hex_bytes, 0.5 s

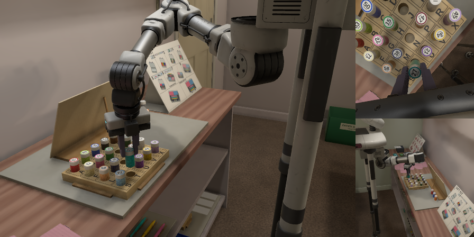R -141 412 741, -6 99 14, 91 -1 42, 25. Base. Camera 525, 0 39 92, 100 1 0

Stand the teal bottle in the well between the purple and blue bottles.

7D57F58CA7E98027F1D79800800800
